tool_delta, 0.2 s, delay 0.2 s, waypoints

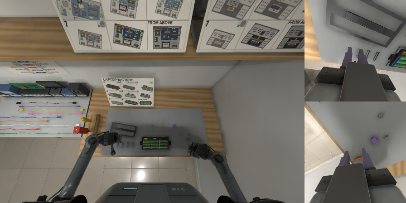R 304 881 -59, 0 100 0, 32 0 95, 39. L -272 872 11, 0 100 0, 100 0 1, 22. Base. Head 0 69. Camera 947, 0 93 36, 100 0 0

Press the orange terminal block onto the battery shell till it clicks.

R465501505500499476500 L499499500500500499500 B500500500 E500500
